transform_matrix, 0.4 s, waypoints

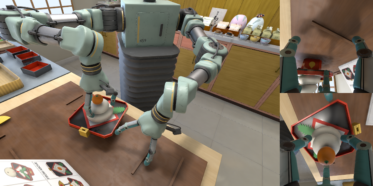R 417 -289 134, 1 0 -100, 5 -100 0, 88, tips 0 -52 146, 45 25 146, -45 26 147. L 548 -155 59, -12 -36 -93, 97 16 -18, 142, tips 0 82 147, 71 -41 147, -71 -41 146. Base. Camera 825 -236 515, -75 20 -63, 22 97 5
right matrix: 0.999 0.051 0.012 0.417 0.051 -0.999 0.000 -0.289 0.012 0.000 -1.000 0.134; gripper: 0.088; thumb: 0.000 -0.052 0.146; index: 0.045 0.025 0.146; middle: -0.045 0.026 0.147
left matrix: -0.209 0.971 -0.118 0.548 0.921 0.155 -0.358 -0.155 -0.330 -0.184 -0.926 0.059; gripper: 0.142; thumb: 0.000 0.082 0.147; index: 0.071 -0.041 0.147; middle: -0.071 -0.041 0.146
base: 0.000 0.000 0.000

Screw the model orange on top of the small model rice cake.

right matrix: 0.580 -0.815 0.012 0.417 -0.815 -0.580 -0.001 -0.289 0.007 -0.009 -1.000 0.134; middle: -0.045 0.027 0.147
left matrix: -0.210 0.971 -0.118 0.549 0.921 0.155 -0.358 -0.155 -0.330 -0.184 -0.926 0.059
